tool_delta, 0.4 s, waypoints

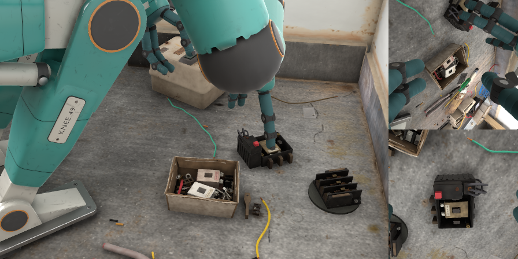R 116 545 735, 0 100 -1, -37 1 93, 126, tips 0 -76 146, 12 74 147, -12 74 146. L -38 455 830, 48 70 -53, 63 -70 -34, 60, tips 0 39 146, 12 -39 147, -12 -38 147. Camera 651, 0 61 79, 100 0 0

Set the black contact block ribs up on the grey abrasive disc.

R473502528500500500481t500513500i500487500m500487500 L500500500500500500499t500500500i500500500m500500500
